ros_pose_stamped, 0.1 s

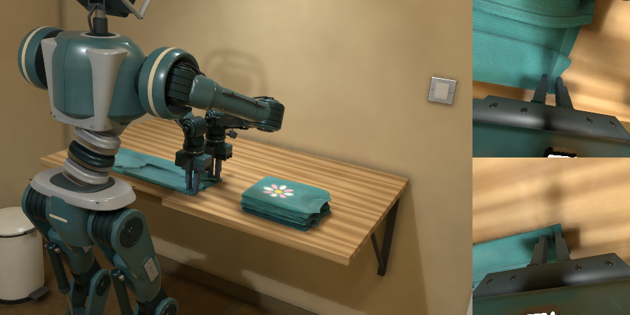R 447 -122 817, 1 -1 -100, -1 -100 1, 16. L 310 -124 817, 1 -1 -100, 0 -100 1, 16. Base. Camera -1080 -1009 1544, 83 44 -35, 49 -87 7
right_pose: {position: {x: 0.4470, y: -0.1220, z: 0.8168}, orientation: {x: 1.000, y: -0.006, z: 0.004, w: 0.006}}
right_gripper: {position: 0.0163}
left_pose: {position: {x: 0.3105, y: -0.1243, z: 0.8167}, orientation: {x: 1.000, y: -0.001, z: 0.006, w: 0.003}}
left_gripper: {position: 0.0164}
base: {forward: 0.0000, left: 0.0000, turn_left: 0.000}

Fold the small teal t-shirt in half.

right_pose: {position: {x: 0.4469, y: -0.1195, z: 0.8137}, orientation: {x: 1.000, y: -0.006, z: 0.002, w: 0.005}}
right_gripper: {position: 0.0136}
left_pose: {position: {x: 0.3116, y: -0.1212, z: 0.8138}, orientation: {x: 1.000, y: -0.001, z: 0.005, w: 0.000}}
left_gripper: {position: 0.0137}
